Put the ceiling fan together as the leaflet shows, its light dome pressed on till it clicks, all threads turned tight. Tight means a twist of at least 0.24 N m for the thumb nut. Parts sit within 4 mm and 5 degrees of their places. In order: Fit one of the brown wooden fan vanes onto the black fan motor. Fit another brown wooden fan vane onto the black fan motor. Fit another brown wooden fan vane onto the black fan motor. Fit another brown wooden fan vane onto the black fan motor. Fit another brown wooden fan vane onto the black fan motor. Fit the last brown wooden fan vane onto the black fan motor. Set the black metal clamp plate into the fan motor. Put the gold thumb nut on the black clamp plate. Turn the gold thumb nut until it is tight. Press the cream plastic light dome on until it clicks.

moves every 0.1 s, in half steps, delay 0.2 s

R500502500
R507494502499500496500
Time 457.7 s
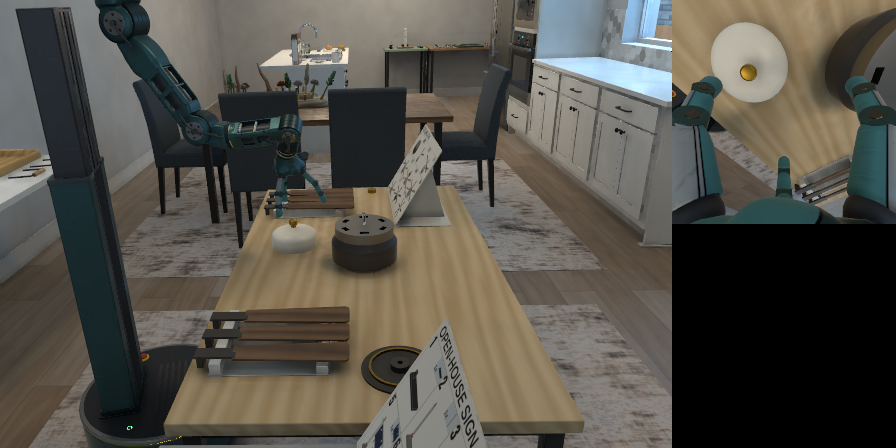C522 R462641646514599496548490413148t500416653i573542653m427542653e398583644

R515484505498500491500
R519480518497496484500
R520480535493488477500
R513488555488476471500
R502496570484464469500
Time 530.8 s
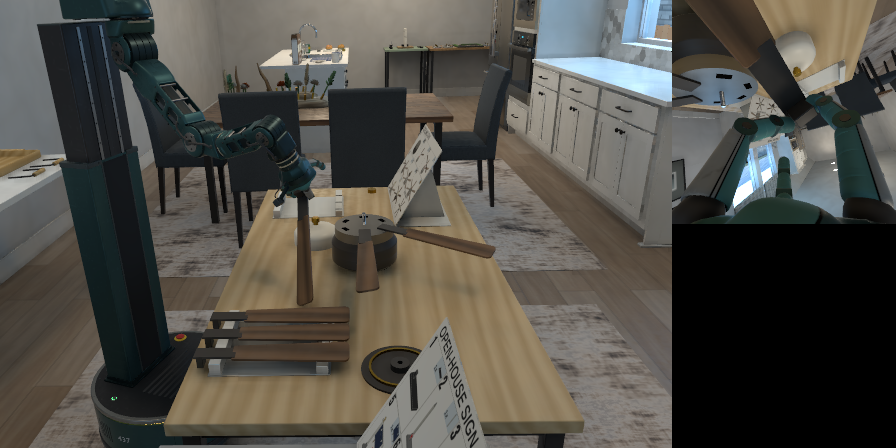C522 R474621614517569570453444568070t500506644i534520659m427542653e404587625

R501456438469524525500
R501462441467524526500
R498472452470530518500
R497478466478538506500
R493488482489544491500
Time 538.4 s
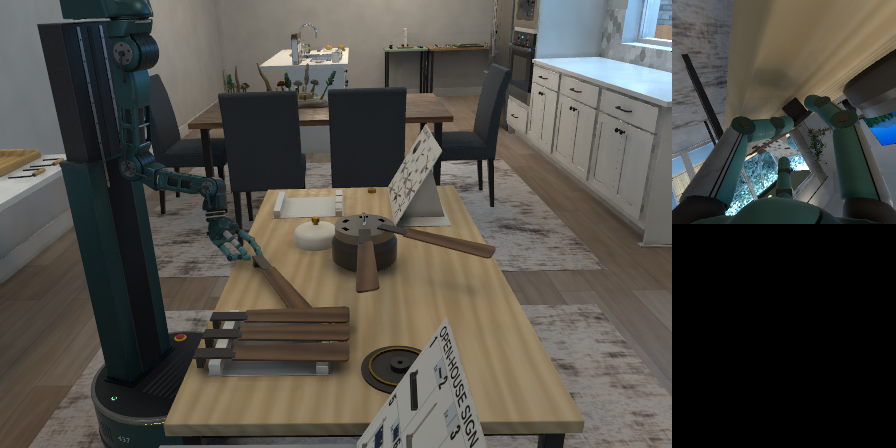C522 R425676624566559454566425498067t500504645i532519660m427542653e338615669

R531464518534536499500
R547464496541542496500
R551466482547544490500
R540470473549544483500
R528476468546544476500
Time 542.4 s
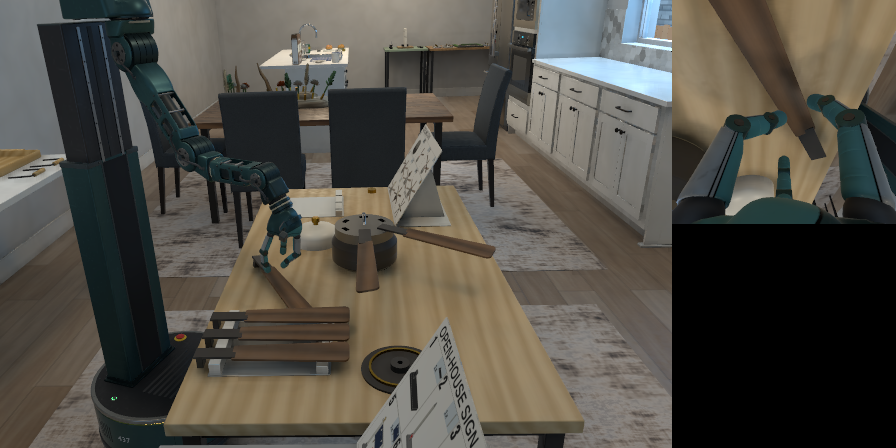C522 R456665590487599501412488545071t500492649i536521658m429541652e394600635

Rt500471505i496498497
Rt500470501i496498497
Rt500470499i497498498
Rt500472496i498499498
Rt500479495
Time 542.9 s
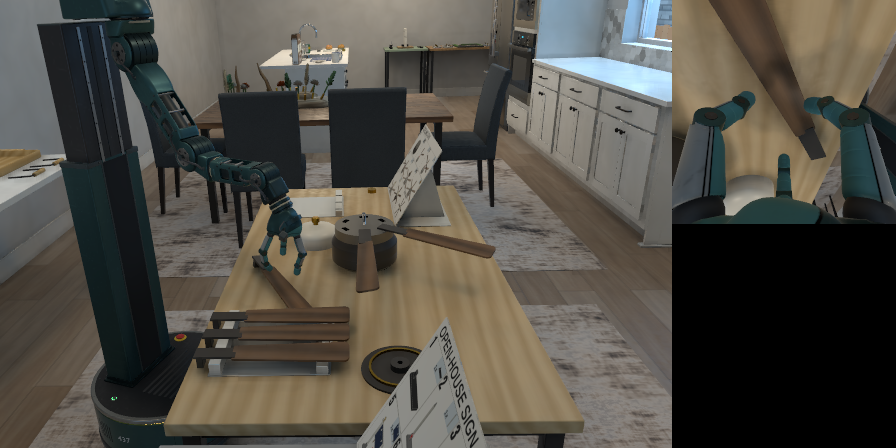C522 R456665590487599501412488545093t500447658i530517654m433539652e394600635

hold
hold
hold
R496514498500502500500
R490528495
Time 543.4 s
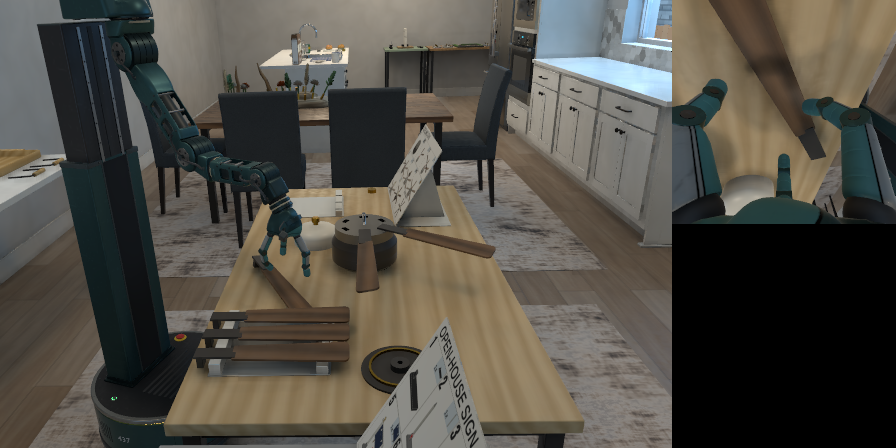C522 R456665590487599501412488545110t500421653i529517652m433539652e394600635

R486538493500504500500t500501500
R485540492500504500500
R485538492500504500500
R486534493
R490522495
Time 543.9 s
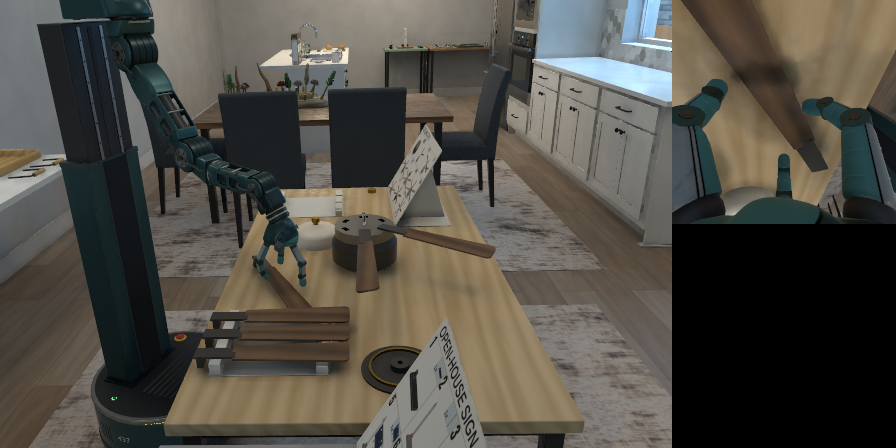C522 R452672589486599501413487548109t500422653i529517652m433539652e393600635

R495512497
R499506498
hold
hold
hold
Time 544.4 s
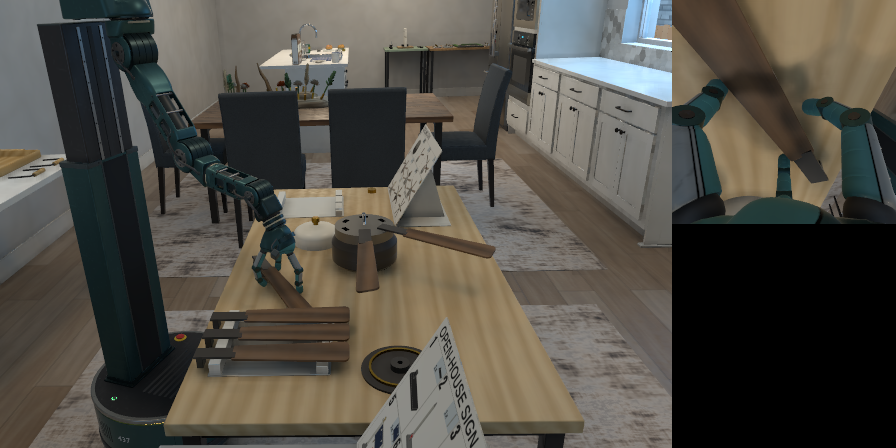C522 R451676588487599502413488548109t500422653i529517652m433539652e392600634

hold
R500504500
hold
hold
R502504499
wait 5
Ri492495502
hold
Ri491495502
Ri489493499
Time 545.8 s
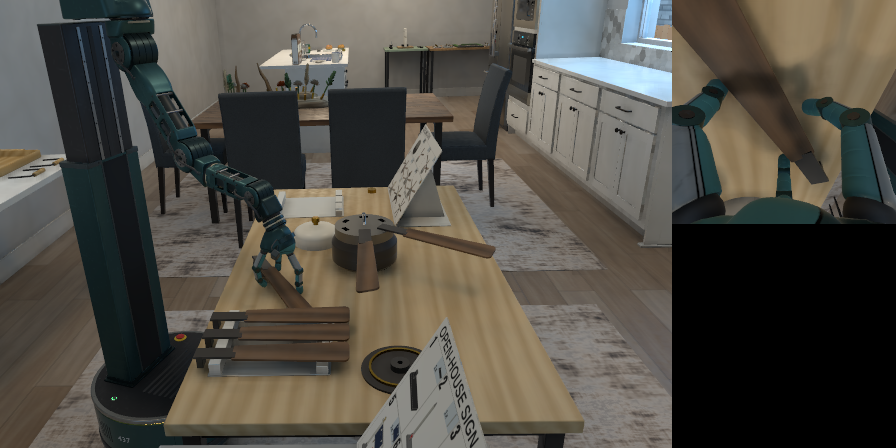C522 R451676588487599501413488548109t500422653i529517652m433539652e393600634

Ri487493497
Ri486492496
Rt500496499i486492495m501499500
Rt500492498i486492494m502499501
Rt500490497m503498501
